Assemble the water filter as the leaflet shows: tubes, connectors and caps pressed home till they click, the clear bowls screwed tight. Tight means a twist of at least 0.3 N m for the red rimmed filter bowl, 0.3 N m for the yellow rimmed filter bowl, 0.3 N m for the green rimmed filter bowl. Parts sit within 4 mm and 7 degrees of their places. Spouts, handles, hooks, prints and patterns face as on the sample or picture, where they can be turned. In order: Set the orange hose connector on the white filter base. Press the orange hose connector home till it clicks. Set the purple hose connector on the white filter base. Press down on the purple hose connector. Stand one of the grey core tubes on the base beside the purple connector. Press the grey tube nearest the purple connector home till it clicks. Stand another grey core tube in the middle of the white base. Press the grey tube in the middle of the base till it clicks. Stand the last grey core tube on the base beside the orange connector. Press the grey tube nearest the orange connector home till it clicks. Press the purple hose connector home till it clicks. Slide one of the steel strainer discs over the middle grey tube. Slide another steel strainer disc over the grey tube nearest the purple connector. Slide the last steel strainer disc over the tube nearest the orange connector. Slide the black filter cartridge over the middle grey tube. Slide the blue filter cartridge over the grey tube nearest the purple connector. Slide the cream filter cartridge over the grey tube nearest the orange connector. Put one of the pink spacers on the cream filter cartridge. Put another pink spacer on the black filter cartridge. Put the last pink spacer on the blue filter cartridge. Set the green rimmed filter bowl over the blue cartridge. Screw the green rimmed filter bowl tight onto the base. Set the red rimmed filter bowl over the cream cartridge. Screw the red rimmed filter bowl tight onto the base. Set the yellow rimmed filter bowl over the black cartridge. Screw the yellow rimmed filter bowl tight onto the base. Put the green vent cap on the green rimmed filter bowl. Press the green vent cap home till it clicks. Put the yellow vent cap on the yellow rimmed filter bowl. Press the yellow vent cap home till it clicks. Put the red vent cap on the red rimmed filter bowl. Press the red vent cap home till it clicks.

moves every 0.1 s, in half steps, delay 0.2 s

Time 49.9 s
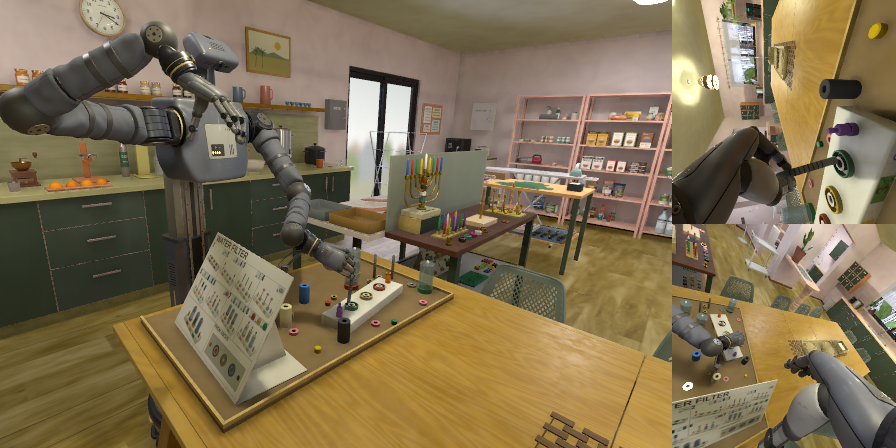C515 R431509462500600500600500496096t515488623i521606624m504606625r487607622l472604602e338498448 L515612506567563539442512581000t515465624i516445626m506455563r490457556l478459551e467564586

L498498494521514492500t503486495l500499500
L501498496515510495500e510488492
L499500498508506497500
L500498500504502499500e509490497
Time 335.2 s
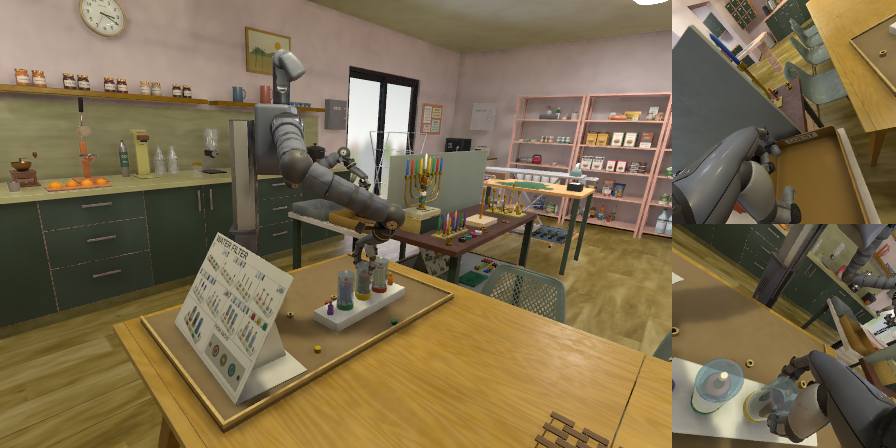C515 R527612523500600500460500591046t514516624i524577625m506577625r490541562l479540556e473529502 L536585728500600500408500539028t516483607i516423608m506456574r490460566l479461559e446574737

R501500502500560500500t503512498i500494499m500494498r500500499l500500499
R500500500500534500500t500503500i500499500m500499500r500500501l500500501
R498500501500516500500t499499500i500501500m500501500
Rt499498500i500503500m500503500
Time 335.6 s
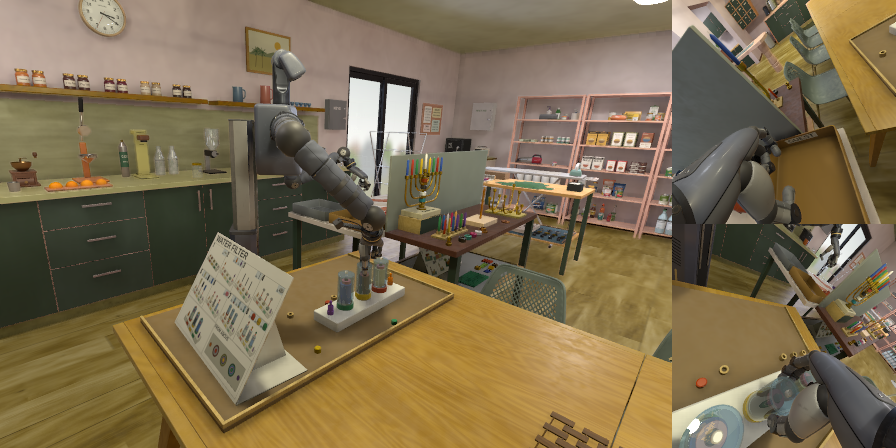C515 R527612523500600500513500599046t514516624i524577625m506577625r490541559l479540554e471510498 L536585728500600500408500539028t516483607i516423608m506456574r490460566l479461559e446574737

Rt500497500i500504500m500504500
Rt501496500i500505500m500505500r500500501
R500500500r500500502l500499502
R500500500500496500500t501498500m500502500r500500504l500498503
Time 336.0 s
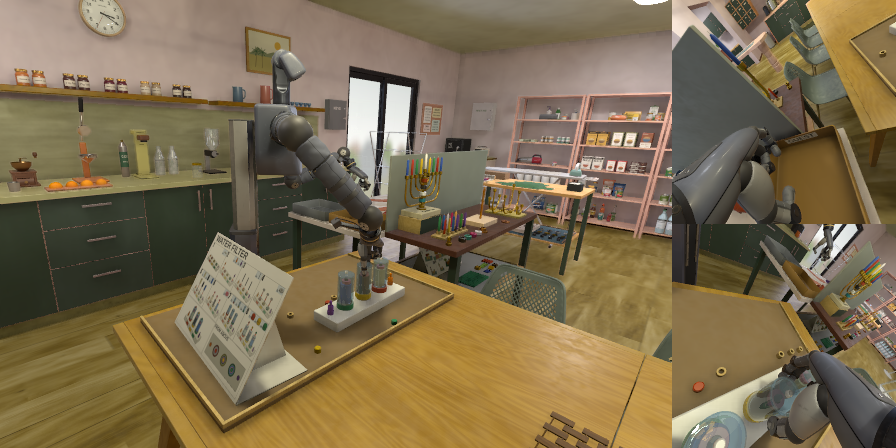C515 R527612523500600500517500598053t513513624i524580625m506580625r490541561l479540555e473506499 L536585728500600500408500539028t516483607i516423608m506456574r490460566l479461559e446574737

R501498502500478500500t501500500r500500504
R500500500500456500500r500500502l500500502
R499500498499436498500r500500502e484592508
R499500498500422500500l500500501
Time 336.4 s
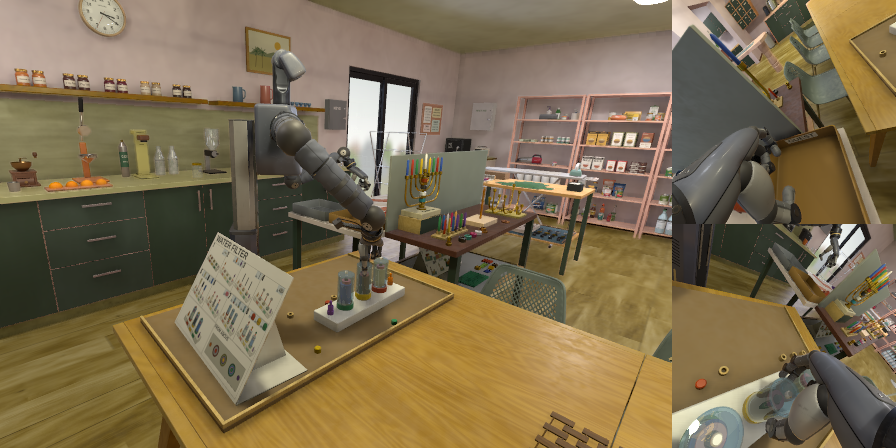C515 R527611524500600500506500600058t514510624i524583625m506583625r490540565l479539558e471509498 L536585728500600500408500539028t516483607i516423608m506456574r490460566l479461559e446574737

R502500499498414501500
R501500502498412501500
R501500502498410501500
R500500500498410501500
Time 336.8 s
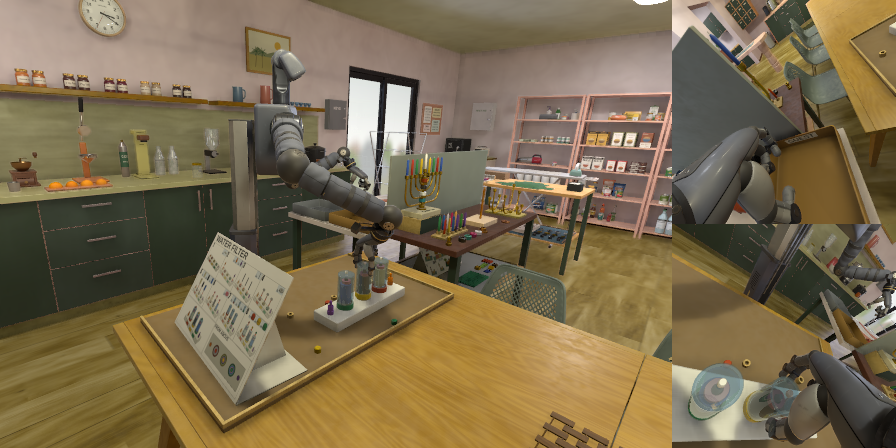C515 R527612523501600500458500591057t514511624i524583625m506583625r490540566l478539559e471528502 L536585728500600500408500539028t516483607i516423608m506456574r490460566l479461559e446574737

R500498500498412501500
R498498501501414502500t501504500i500496500m500496500
R498500501501426502500t501505500i500495500m500495500
R500500500498444501500t500505500m500495500e518494504
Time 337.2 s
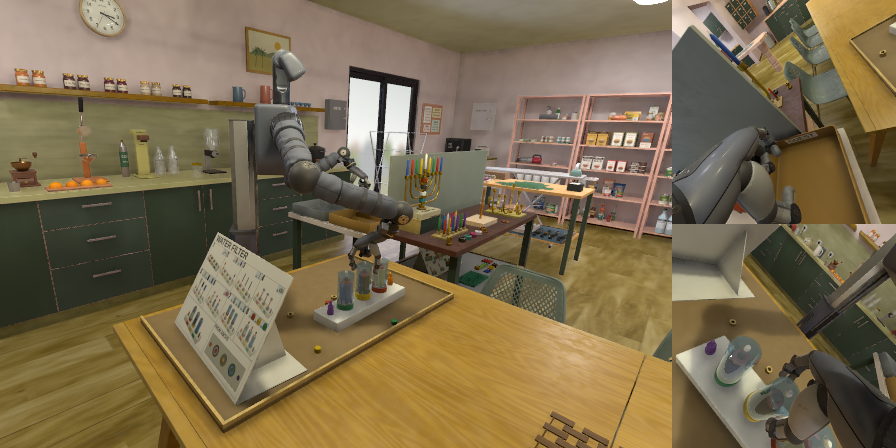C515 R527611523501600500408501539057t515511624i524583625m506583625r490540566l478539559e479537506 L536585728500600500408500539028t516483607i516423608m506456574r490460566l479461559e446574737

R500500500498470501500t500504500i500495500m500495500
R500500500500494500500t499499500i500495500m500495500
R498500501500522500500t499503500i499498500m500498500e501490496
R500500500500548500500t500510499i499497500m500496499r500500498l501501499
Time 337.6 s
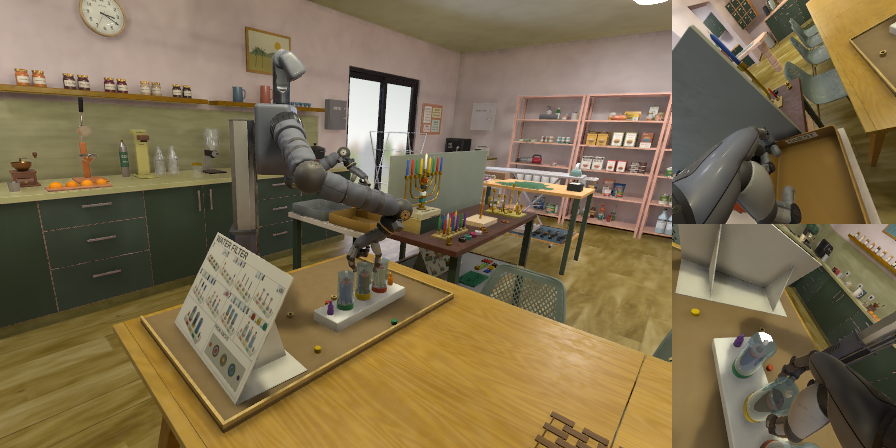C515 R527612523500600500400500506049t516514624i524578626m506578626r490540566l478539559e482537508 L536585728500600500408500539028t516483607i516423608m506456574r490460566l479461559e445574736

R502500499500572500500t501518497i499495499m500494498r500500497l501501497
R501500502502590499500t502518497i499493498m500492497
R498500501502596499500t502519497i499490498m500490497r500500497
R498500501500596500500t501518497r499500497l500500498
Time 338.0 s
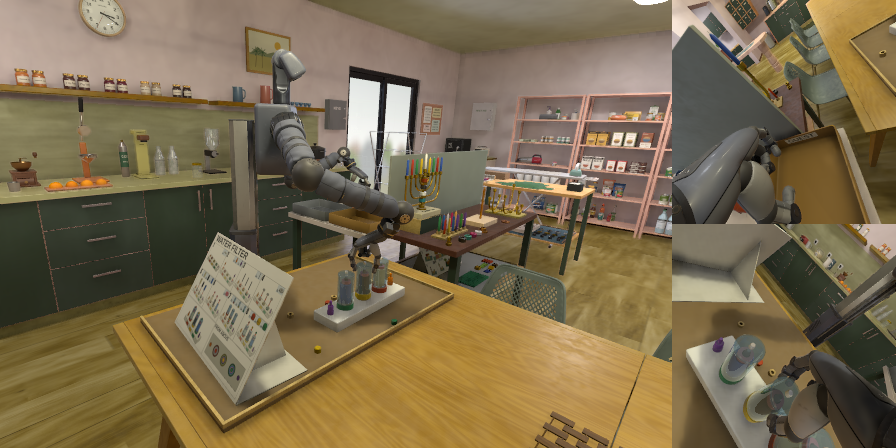C515 R527612523500600500407500537047t515515624i524577626m506577626r491540565l479539558e481535506 L536585728500600500408500539028t516483607i516423608m506456574r490460566l479461559e445574736

R498500501500596500500l500500498
R498500501500598500500r500500497l500500498
R500500500502598499500l500501498
R501498502501592497500r500501497l500501498
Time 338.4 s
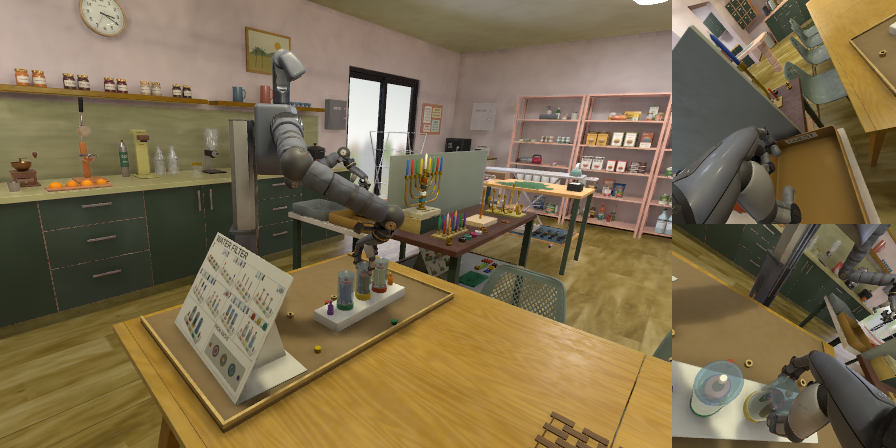C515 R527612523500600500462500593046t515516624i524577625m507577625r490540561l479540555e473527502 L536585728500600500408500539028t516483607i516423608m506456574r490460566l479461559e445574736

R501498502499576498500
R501500502500556500500t501514498i499493499m499493498l500500499
R500500500500534500500t500505500i500498500m500498500r500500501
R500500500500518500500t500499500i500501500m500501500r500499501l500500501
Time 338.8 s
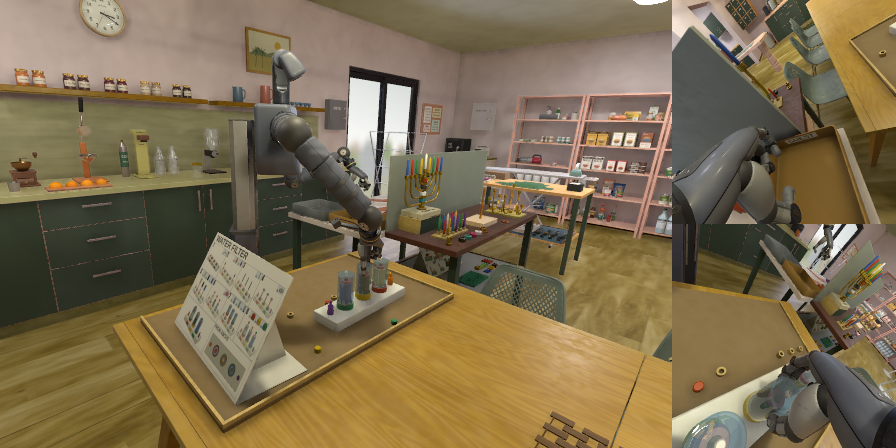C515 R527612523500600500523500597046t515516624i524577625m507577625r490541558l478541553e472507498 L536585728500600500408500539028t516483607i516423608m506456574r490460566l479461559e445574736

Rt500498500i500502500m500502500
Rt500497500i500503500m500503500
R500500500t500496500i500504500m500504500
hold
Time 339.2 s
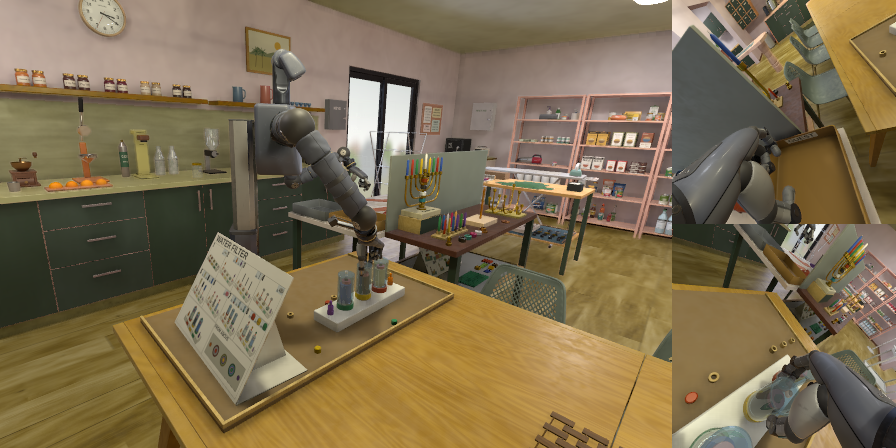C515 R527612523500600500534500594050t515513624i524578625m507579625r490540559l478541553e474502499 L536585728500600500408500539028t516483607i516423608m506456574r490460566l479461559e445574736

Rt500498500r500500503l500500502
R498498501502480499500i500501500m500501500r500500504l500500503
R500500500502456499500m500501500r500499503l501498505
R500500500500434500500i500501500r500500502l501498503
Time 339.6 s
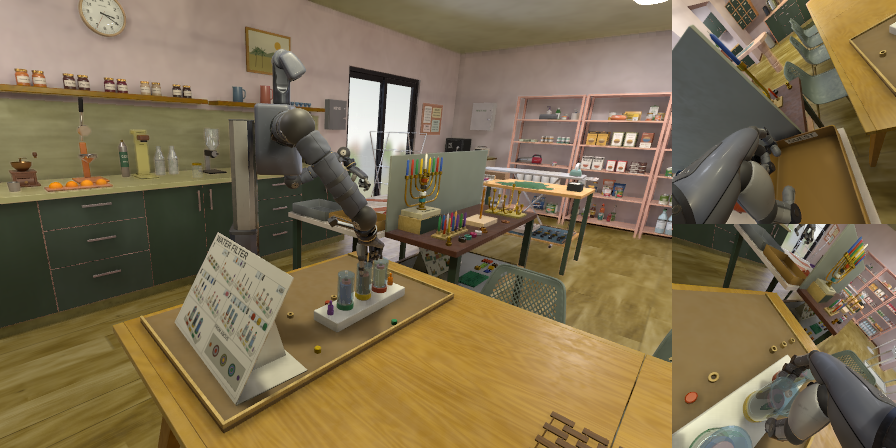C515 R527612523500600500533500594057t515510624i524582625m507582625r490540560l478541554e474502499 L536585728500600500408500539028t516483607i516423608m506456574r490460566l479461559e445574736

R499500498498416501500t500501500r500500502l501499503e486600507
R499500498498406501500r500501503
R501500502498404501500r500500502
R500502500498404501500r500500502
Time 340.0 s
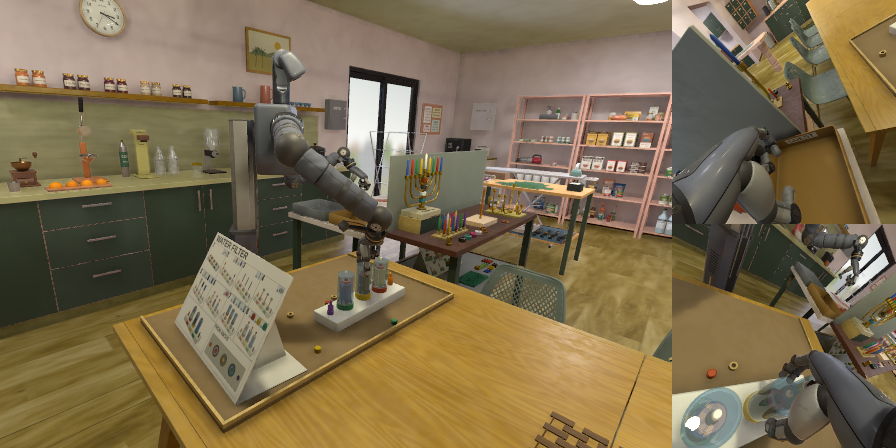C515 R527612523501600500481500598058t515510624i524583625m507583625r490540564l479539559e470517499 L536585728500600500408500539028t516483607i516423608m506456574r490460566l479461559e445574736

R500500500500404500500
R501498502500404500500
R499498503498404501500t500502500i500497500m500498500
R501500502499416503500t500505500i500495500m500495500
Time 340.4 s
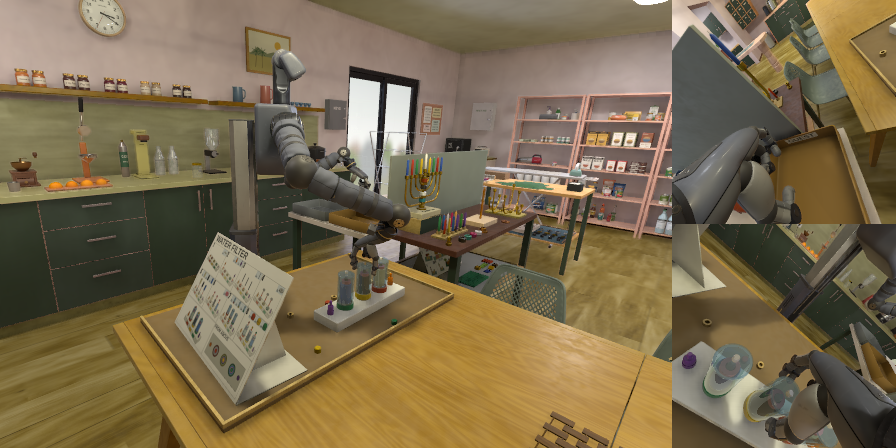C515 R527612523501600500428500569057t515511624i524583625m507583625r490540566l479539559e476533504 L536585728500600500408500539028t516483607i516423608m506456574r490460566l479461559e445574736

R500500500499434503500
R500500500500460500500t500505500i500495500m500495500
Rt500504500i500495500m500498500
R498500501500518500500t500502500i499499500
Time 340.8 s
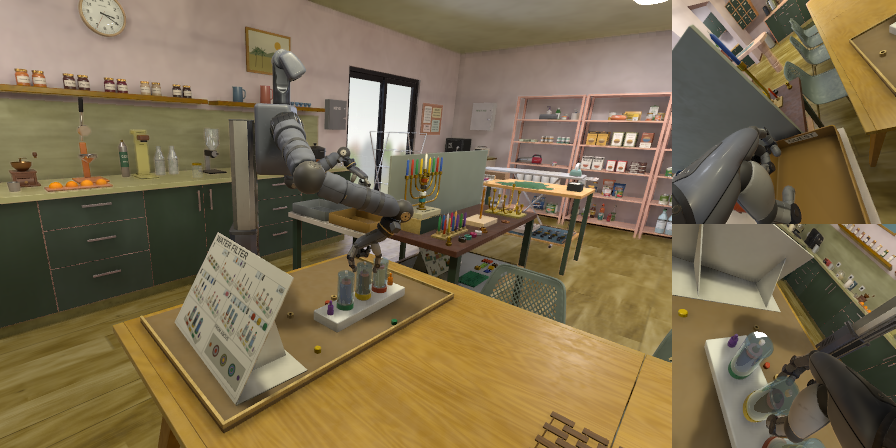C515 R527612523500600500401500512049t515514624i524579625m507579625r490540566l479539559e482537507 L536585728500600500408500539028t516483607i516423608m506456574r490460566l479461559e445574736

R500500500500548500500t500508499i499497500m500496499r500501498l500500499
R500500500500576500500t501515497i499494499m500493498r500500497l500500497
R500500500500596500500t502518497i499492499m499492498l501500497
R498500501500606500500t502518497i499490499m499490498r500500497e466462476
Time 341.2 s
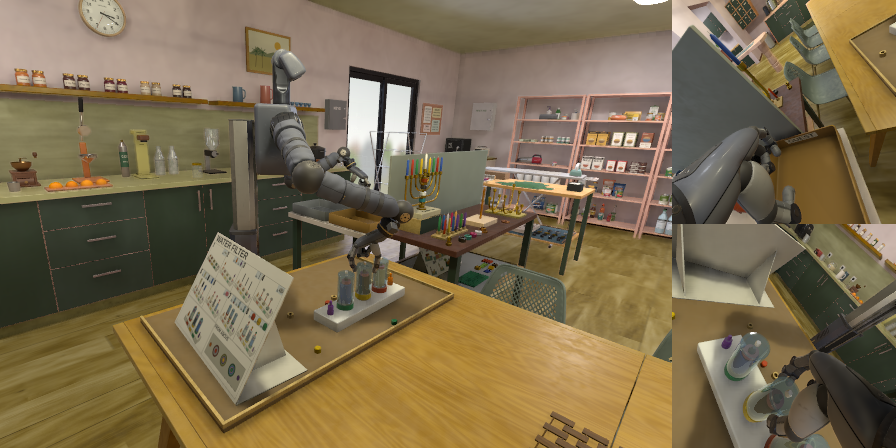C515 R527612523500600500403500525048t515515625i524578625m507578625r490540566l479539559e481537507 L536585728500600500408500539028t516483607i516423608m506456574r490460566l479461559e445574736

R498500501502608499500r500500497l501501498
R498500501502606499500m500491498l500500498
R498500501502604499500r500500497l500500498
R500500500500590500500l500500498
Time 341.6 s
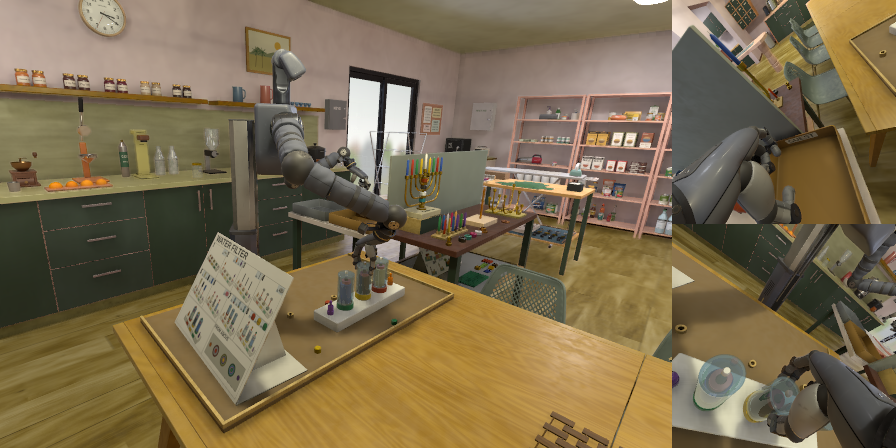C515 R527612523500600500454500589045t515516624i524576626m506577625r490540562l479540556e474530503 L536585728500600500408500539028t516483607i516423608m506456574r490460566l479461559e445574736

R501500502499568498500t502516498i499493499m500493499
R500500500499542498500t501506499i500497499m500497499r499500500l501500500
R500500500500522500500t500499500i500501500m500501500r500500501l500500501
R500500500500508500500t500498500i500502500m500502500
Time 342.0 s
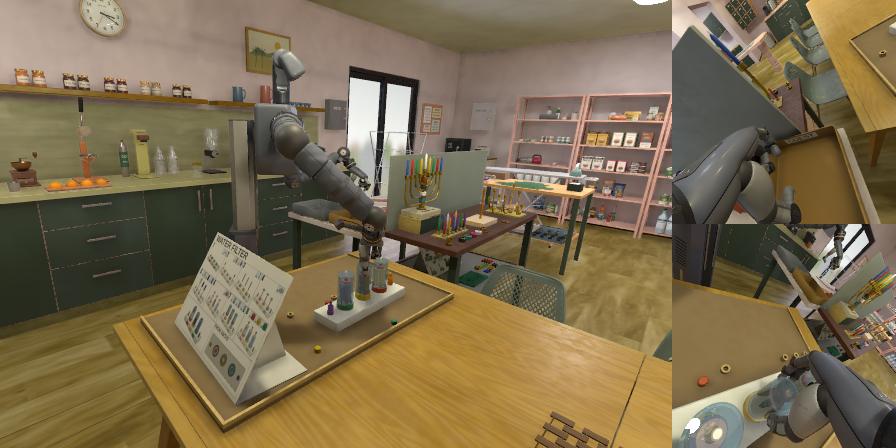C515 R527612523500600500511500599046t514516624i524577626m506577625r490540559l479540553e471512498 L536585728500600500408500539028t516483607i516423608m506456574r490460566l479461559e445574736

Rt500497500i500503500m500503500
Rt500496500i500504500m500504500
Ri500505500m500504500r500500502l500500502
Rl500500503
